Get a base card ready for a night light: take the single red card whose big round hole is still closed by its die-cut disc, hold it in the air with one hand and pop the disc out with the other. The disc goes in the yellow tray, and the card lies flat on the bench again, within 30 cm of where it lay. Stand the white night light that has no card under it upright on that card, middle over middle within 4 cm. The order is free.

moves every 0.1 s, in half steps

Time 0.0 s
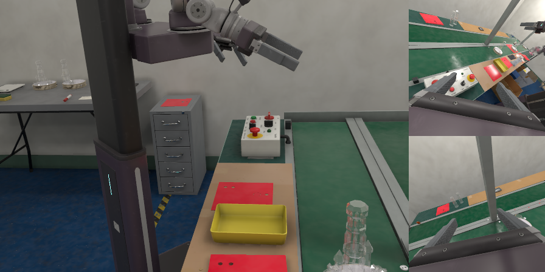C520 R554549512584548477472504404110e494454539 L527580689532556423421472446110e481490715

R498498501 L498500501
R498502508497492502500 L495502491495498503500
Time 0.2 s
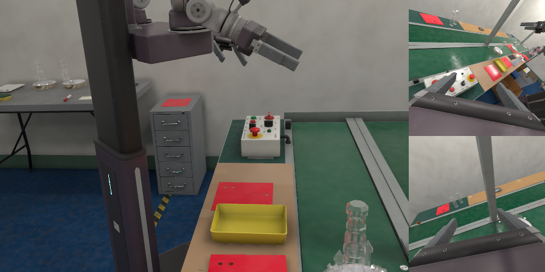C520 R554549512585548477472504404110e494453539 L527580689532556423421471446110e481490715

R497510515493480504477 L488504475490496506479
R495520531488460507500 L480508449480494514500
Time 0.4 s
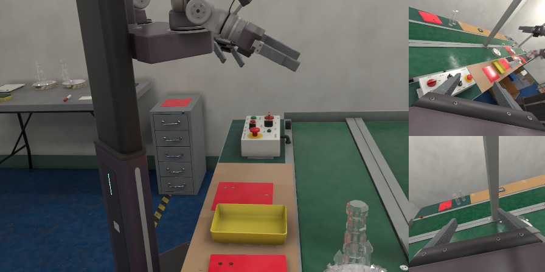C520 R553550514585549484482500402110e493454539 L525581686531553421423466446089e481491715

R492532546481438511460 L471512427468492521480
R486540555477424516460 L463516410462488527500
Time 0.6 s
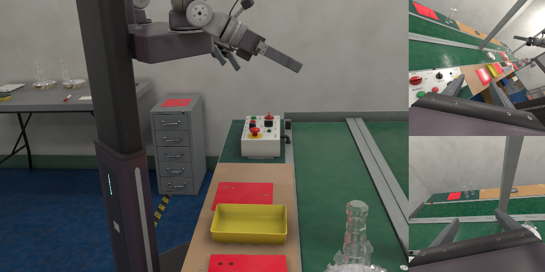C520 R553554519585553502507492401081e493456536 L522583677530545416428453449069e482493715

R481544558475418517460 L463516406461486528481
R476544558474416515473 L463514406461488528500
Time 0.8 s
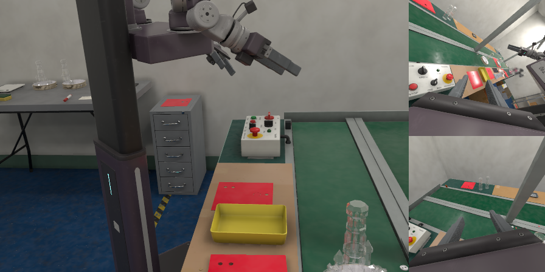C520 R550559525578559521537484409070e494459534 L518585666530536412437438453049e484498714

R471544557476416514460 L462514408462488529480
R467544554479416515460 L461514409464488530500
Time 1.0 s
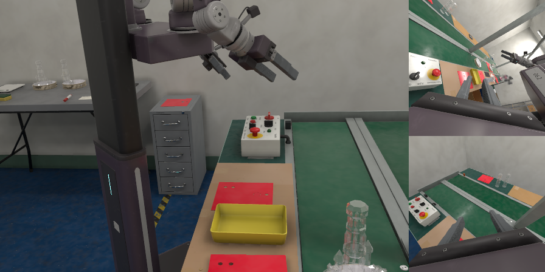C520 R547564531565565538564479426070e496461532 L514586656530527409446426460029e486504713

R463544552480416517460 L460514412464488530500
R460542547481414516500 L461512414465488532500
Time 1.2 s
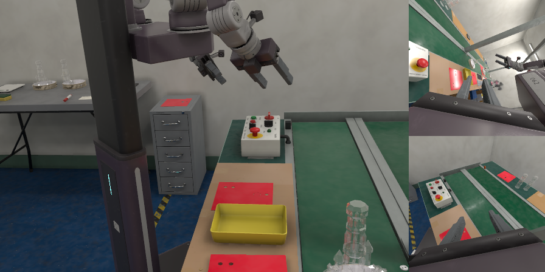C520 R544569536547572551585479451050e501464531 L510588647532518407457415468029e488510711

R459542540484414516460 L460510417467488531500
R459540536485414518485 L459510418468490533500
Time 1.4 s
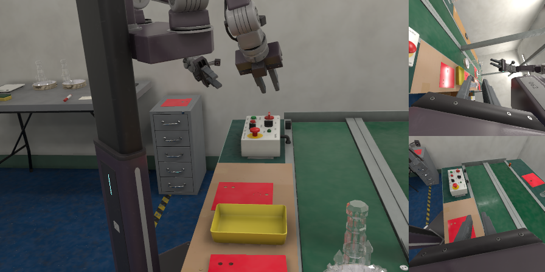C520 R539574540525577558597482482020e507466531 L506589637534511407469408477029e489517708

R458538532485414518500 L458510420470490532500
R458536527487416517500 L457510428473490532500
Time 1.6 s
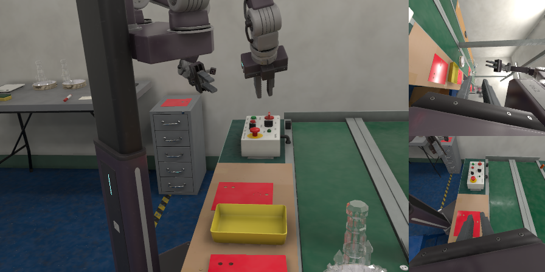C520 R535578543501581559598488514020e515469533 L501590629537505407481403487029e491524704

R459534522490418518500 L459510434474490531500
R467526515493432516500 L464508447480490526500
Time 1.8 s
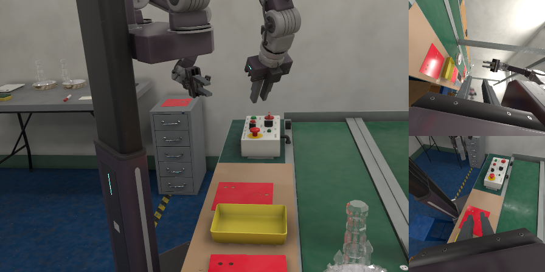C520 R531581545480582553591495542020e522471536 L497591622540502408493400495029e492531699

R476518510495452512500 L472504463487494517500
R484508505497472506500 L482502481492498510500
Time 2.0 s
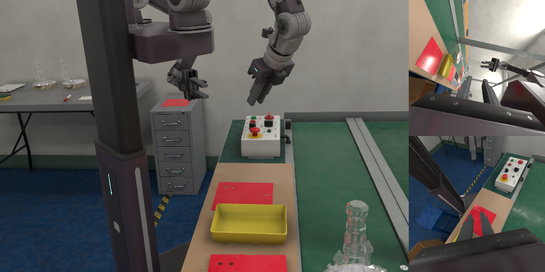C520 R529583545469582548583499555020e527473538 L495592618542500409499400499029e492535695

R492502502
hold
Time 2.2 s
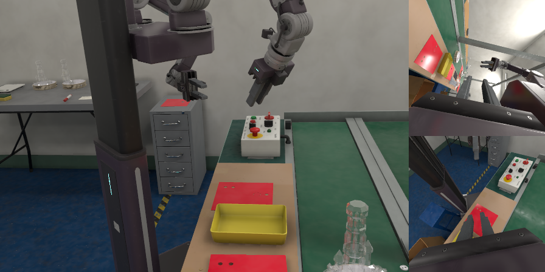C520 R529583546467582547582500557020e529473539 L494592618542500409500400500029e492536694

hold
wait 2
R499498503
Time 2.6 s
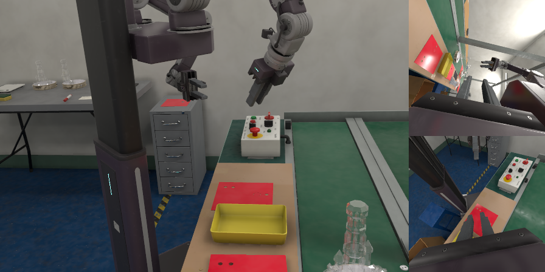C520 R529583546467582547582500557020e529473539 L494592618542500409499400500029e492536694

R498498504
hold
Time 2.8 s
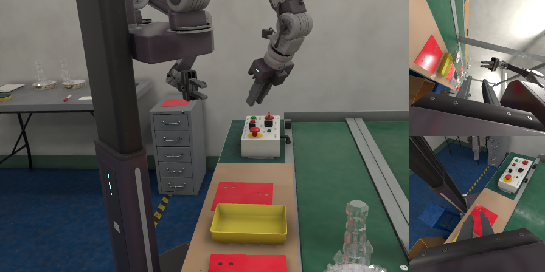C520 R529583546467582547582500557020e529473539 L494592618542500409499400500029e492536694

hold
hold
R499500503
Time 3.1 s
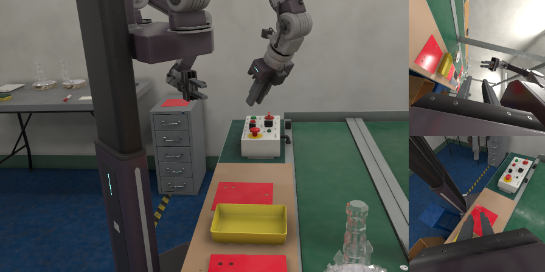C520 R529583546468582547582500557020e529473539 L494592618542500409499400500029e492536694

R499506503e500510500 L498506501e500508500
R498516501e500520500 L498516501e500518500
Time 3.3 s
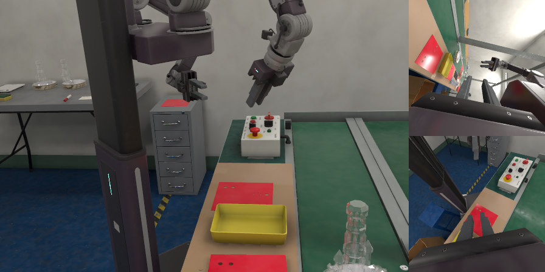C520 R529585546467582547582500557020e529474539 L494593618542500409499400500029e492537694

R498524501e500528500 L498526501e500526500
R498532501e500534500 L499532503e500532500
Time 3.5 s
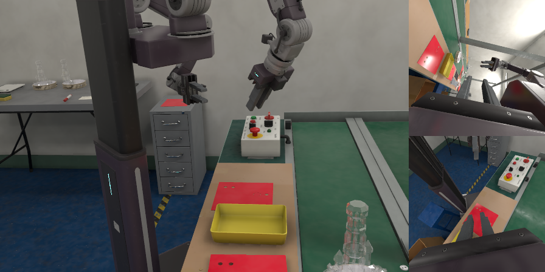C520 R529588546467582547582500557020e529477539 L494596618542500409499400500029e492539694

R498540501e502542499 L499540503e500540500
R498546501e503548498 L498548501e499546498
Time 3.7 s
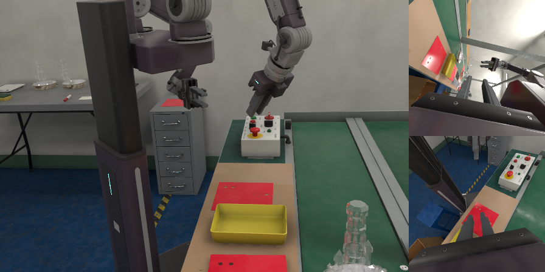C520 R529593546467582547582500557020e529481539 L494601618542500409499400500029e492544694

R499548503e503548498 L498548501e498548497
R499546503e503546498 L498546501e499544498
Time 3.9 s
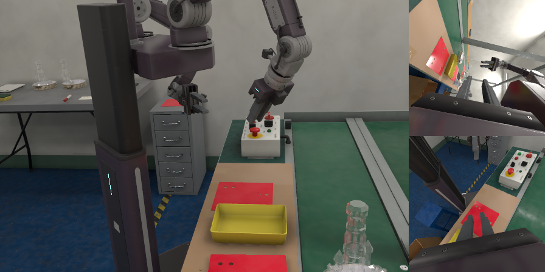C520 R529598546467582547582500557020e529486539 L494606618541500409499400500029e492549693

R498538501e500540500 L499538503e500538500
R498536501e500540500 L499538503e502538499
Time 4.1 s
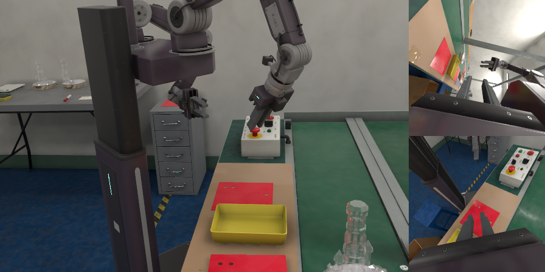C520 R529602546467582547582500557020e529491539 L494611618542500409499400500029e491553693

R497538502e500542500 L498540501e502540499
R497540502e500544500 L498542501e502542499
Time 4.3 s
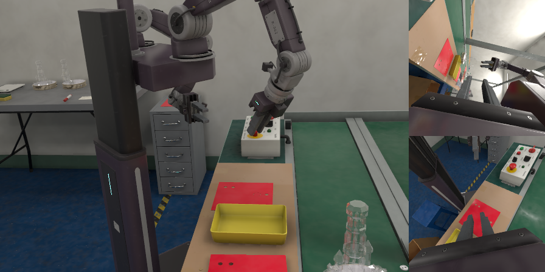C520 R529607546467582547582500557020e529495539 L494615618541500409499400500029e491558693

R498542501e500544500 L498542501e502542499
R499542503e502546499 L498542501e500542500
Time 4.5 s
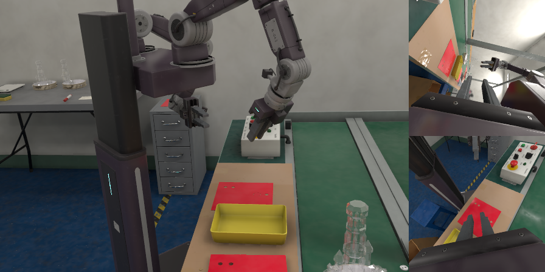C520 R529611546467582547582500557020e529500539 L494620618542500409499400500029e491563693

R499540503e502544499 L498540501e500540500
R498538501e500542500 L499538503e500540500
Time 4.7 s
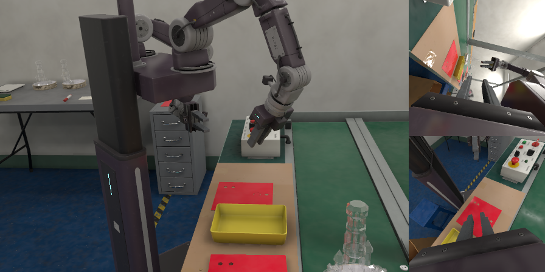C520 R529616546467582547582500557020e529504539 L494624618542500409499400500029e491567693

R498540501e500544500 L499542503e500542500
R498540501e500544500 L498542501e502542499
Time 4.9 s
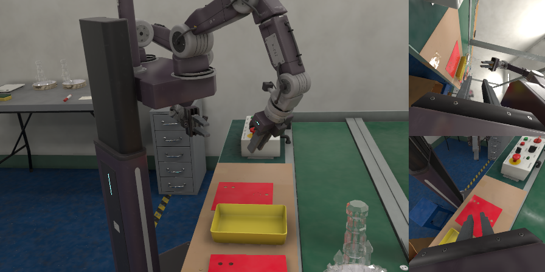C520 R529620546467582547582500557020e529509539 L494629618542500409499400500029e491572694

R498542501e502546499 L498542501e502542499
R498540501e500544500 L498540501e502540499
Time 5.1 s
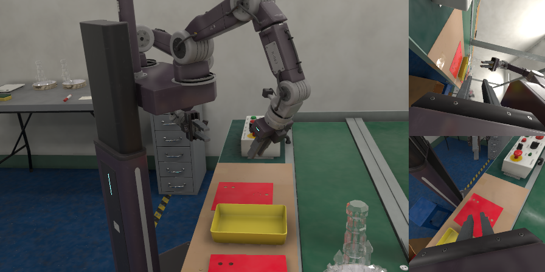C520 R529625546467582547582500557020e529514539 L494634618542500409499400500029e491576693

R498540501e500544500 L498542501e502542499
R499540503e500544500 L498542501e502542499
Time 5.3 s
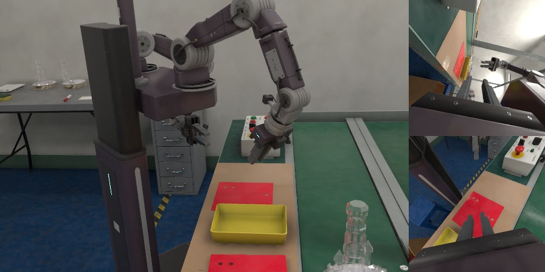C520 R529630546467582547582500557020e529518539 L494638618542500409499400500029e491581693

R499542503e502546499 L499542503e502542499
R500542500e502544499 L499542503e502542499
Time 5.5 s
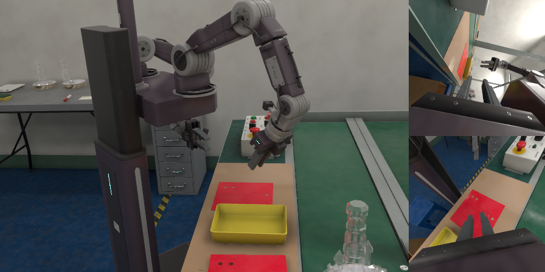C520 R529634546467582547582500557020e529523539 L494643618542500409499400500029e491585694

R500542500e502546499 L498544501e501542497
R498540501e500544500 L498540501e501542497
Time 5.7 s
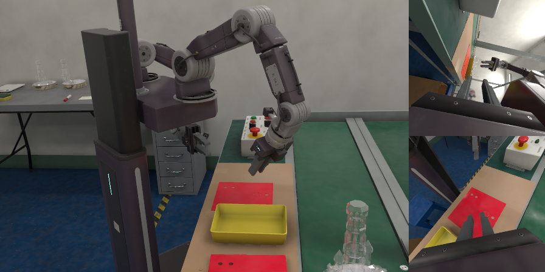C520 R529639546467582547582500557020e529528539 L494647618541500409499400500029e491590693

R498542501e500544500 L498542501e502542499
R498542501e500546500 L498544501e502544499
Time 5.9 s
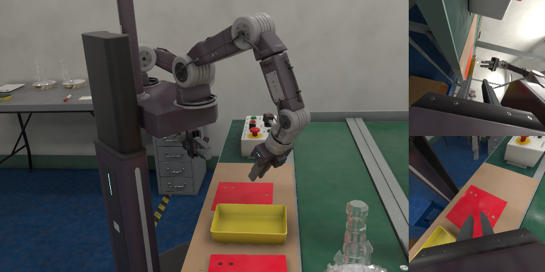C520 R529644546467582547582500557020e529532539 L494652618542500409499400500029e491595694

R498542501e500546500 L498544501e502544499
R499542503e500544500 L501542502e502542499
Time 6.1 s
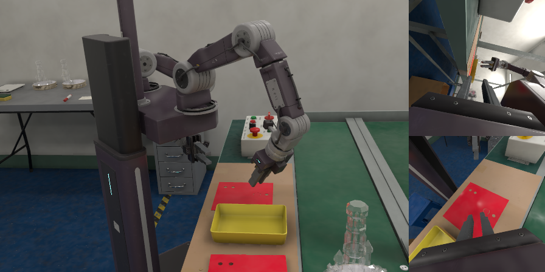C520 R529648546467582547582500557020e529537539 L494657618542500409499400500029e491600693

R499538503e500542500 L501538502e502538499
R498530501e499536503 L498530501e503532501
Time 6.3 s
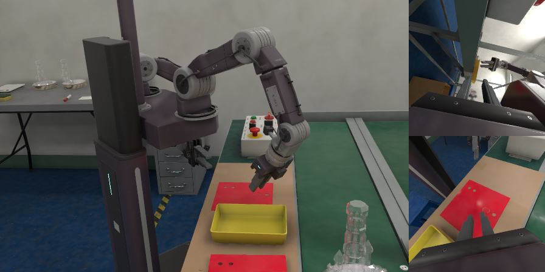C520 R529652546467582547582500557020e529541539 L494661618542500409499400500029e492604693

R498520501e497526502 L498522501e503524501
R498512501e498516501 L498514501e503514501
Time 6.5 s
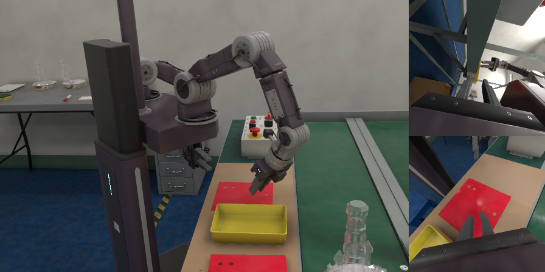C520 R529654546468582547582500557020e529544539 L494663618542500409499400500029e492607694

hold
hold
hold
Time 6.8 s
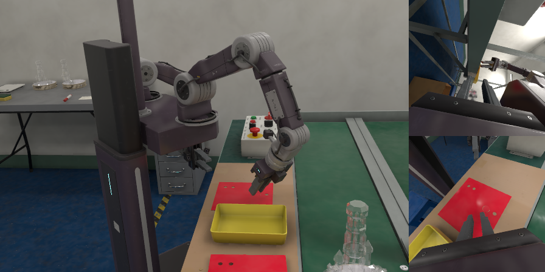C520 R529655546468582547582500557020e528545539 L494663618542500409499400500029e492607694

R498506501 L501502497
R498514501 L504502491
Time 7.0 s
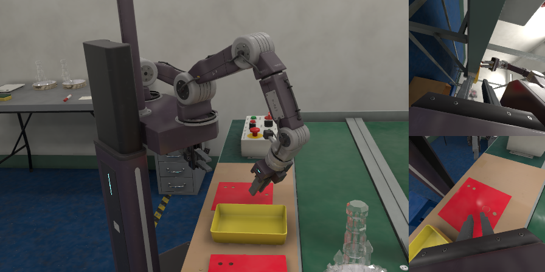C520 R529655546467582547582500557020e529545539 L494663618542500409499400500029e492607693

R501522502 L505502485501498502500
R501526502 L508502482
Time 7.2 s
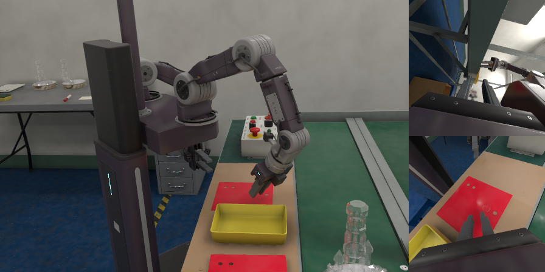C520 R529657546467582547582500557020e529547538 L495664616542500409500400500029e494608690

R499524503 L507504484
R498518501 L504502491
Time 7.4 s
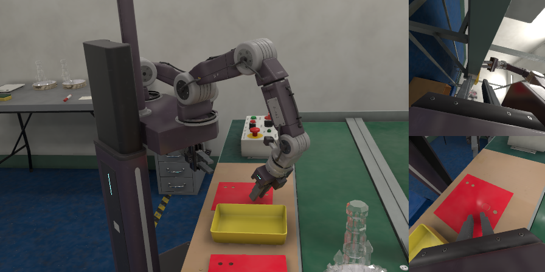C520 R529660546467582547582500557020e530549538 L496664614542501409500400500029e495608686

R498514501 L501502497
R499512503 L500500500498500501500
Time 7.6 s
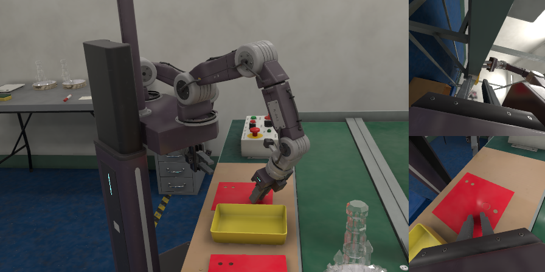C520 R529662546467582547582500557020e530550537 L496664613542501409500400499029e495608685

R496508509
R494508517
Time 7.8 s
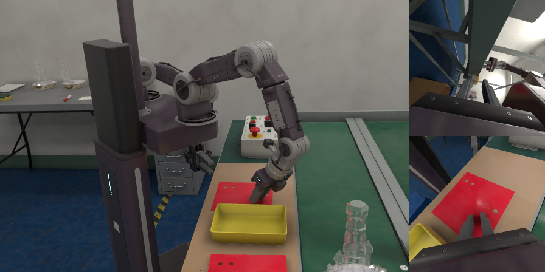C520 R529662546468582547582500557020e530550537 L496664613542500409501400500029e495608685

R488506535
R483506550501500502500
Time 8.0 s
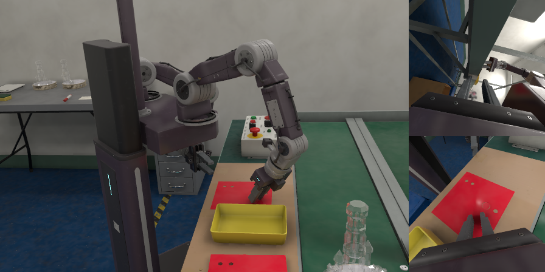C520 R528662549468582547582500557020e531549538 L496664613542500409501400500029e495608685

R480506556
R480506556
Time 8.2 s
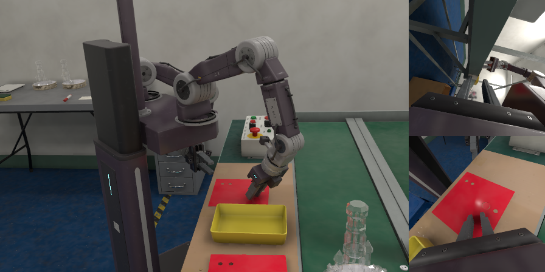C520 R526662554467582547582500557020e531547540 L496664613542500409501400500029e495608685

R480506556
R480506556
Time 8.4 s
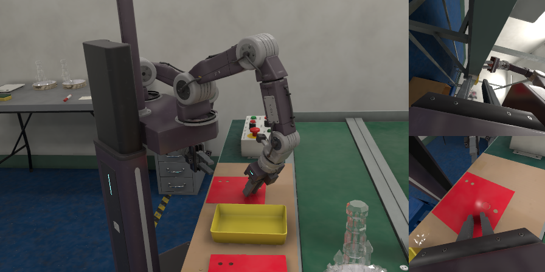C520 R524662559467582547582500557020e532546542 L496664613542500409501400500029e495608685

R480506556
R480506556
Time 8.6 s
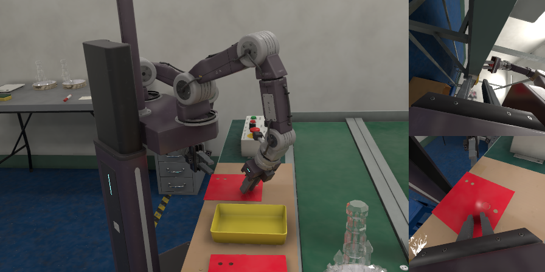C520 R523662564467582547582500557020e533544544 L496664613542500409501400500029e495608685

R479506554
R479506554
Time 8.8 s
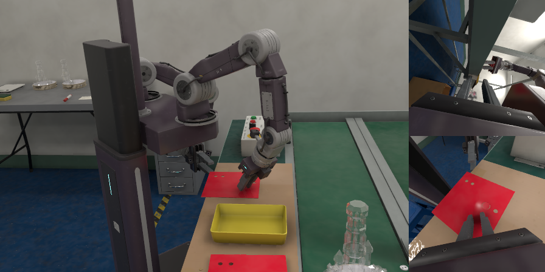C520 R521662569467582547582500557020e534544546 L496664613542500409501400500029e495608685

R480506556
R480506556
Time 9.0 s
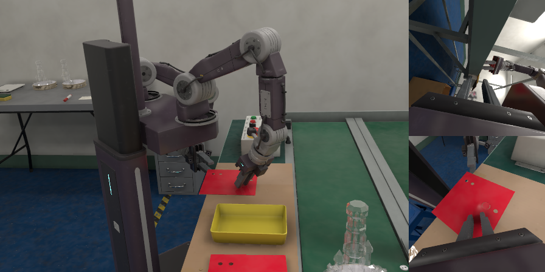C520 R519662575467582547582500557020e535543548 L496664613542500409501400500029e495608685

R480506556
R480506553
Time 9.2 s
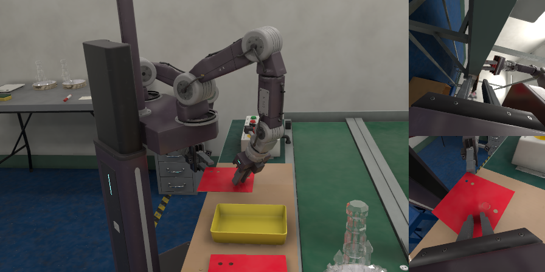C520 R517662580467582547582500557020e537542550 L496664613542500409501400500029e495608685

R485506541
R488506528 L498498501500500500471
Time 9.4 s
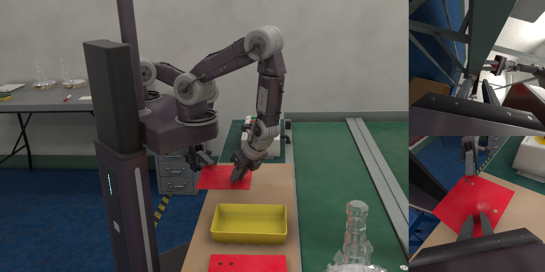C520 R516662584467582547582500557020e538542552 L496664613542500409501400500029e495608685

R492498514
R495490508
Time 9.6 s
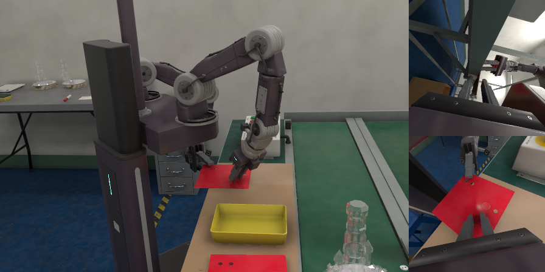C520 R515662585467582547582500557020e539542553 L496664613542500409501400500009e495608685

R500476500
R505464492
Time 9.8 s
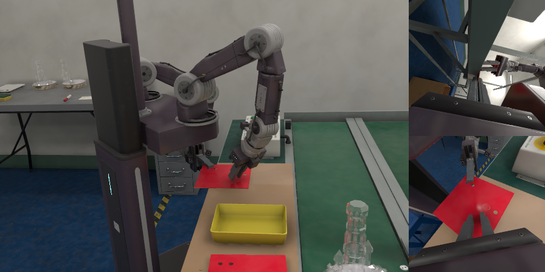C520 R515660586467582547582500557020e537540554 L496664613542500409501400500001e496608685

R509450488
R511442487
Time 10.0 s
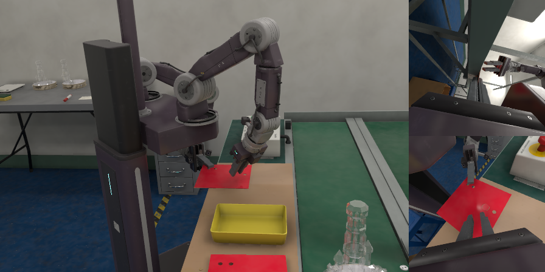C520 R516655584467582547582500557020e534535555 L496664613542500409500400500001e496608685

R509446488
R506458490
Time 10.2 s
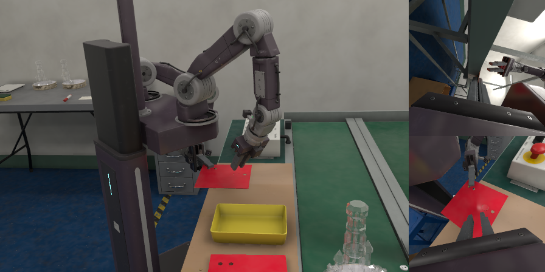C520 R518649583467582547582500557020e531530557 L496664613542500409500400500001e496608685

R501476495
hold
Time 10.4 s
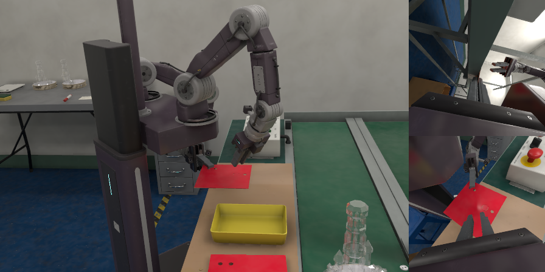C520 R518646582467582547582500557020e529528558 L496664613542500409500400500001e496608685

hold
hold
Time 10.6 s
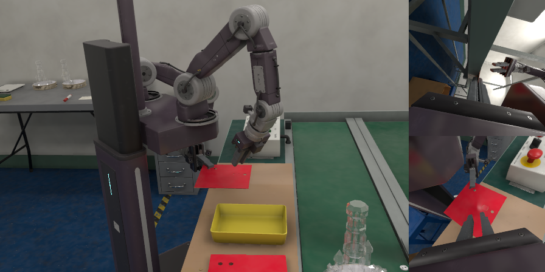C520 R518646582467582547582500557020e529528558 L496664613542500409500400500001e496608685

R510490489497496495500 L500494500
R521480476495490491497 L503480498502500499500
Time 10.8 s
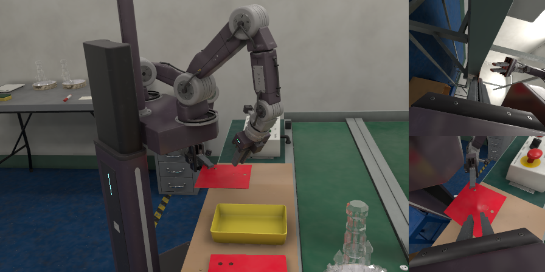C520 R519645581468582546582500558020e528527558 L496663613542500409501400500001e496607685

R536464458491482484500 L512458500505502492500
R546454445488476479500 L521440504510506485500
